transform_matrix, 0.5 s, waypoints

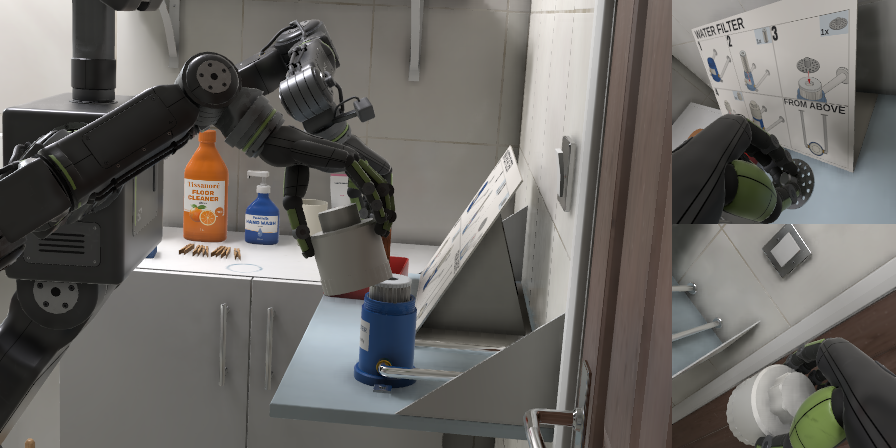R 407 -373 249, 32 -13 -94, 93 25 28, 70, tips 16 6 125, 21 92 125, 4 91 125, -13 85 122, -27 86 109. L 436 44 183, 9 -10 -99, -71 -71 0, 6, tips 15 -36 124, 21 -56 125, 4 -56 125, -13 -52 122, -28 -53 110. Base. Camera 439 -1524 498, -3 98 -20, 100 4 5
right matrix: -0.195 0.928 0.318 0.407 0.959 0.248 -0.134 -0.373 -0.203 0.279 -0.939 0.249; gripper: 0.070; thumb: 0.016 0.006 0.125; index: 0.021 0.092 0.125; middle: 0.004 0.091 0.125; ring: -0.013 0.085 0.122; little: -0.027 0.086 0.109
left matrix: 0.700 -0.708 0.095 0.436 -0.701 -0.706 -0.100 0.044 0.138 0.003 -0.990 0.183; gripper: 0.006; thumb: 0.015 -0.036 0.124; index: 0.021 -0.056 0.125; middle: 0.004 -0.056 0.125; ring: -0.013 -0.052 0.122; little: -0.028 -0.053 0.110
base: 0.000 0.000 0.000

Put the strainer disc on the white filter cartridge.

right matrix: -0.195 0.928 0.319 0.406 0.959 0.248 -0.134 -0.373 -0.204 0.279 -0.938 0.250; gripper: 0.055; thumb: 0.017 0.048 0.116; index: 0.020 0.064 0.123; middle: 0.005 0.076 0.123
left matrix: 0.699 -0.708 0.098 0.454 -0.701 -0.706 -0.103 -0.057 0.142 0.003 -0.990 0.180; gripper: 0.000; thumb: 0.016 -0.045 0.121; index: 0.020 -0.050 0.123; middle: 0.004 -0.053 0.124; ring: -0.013 -0.053 0.122
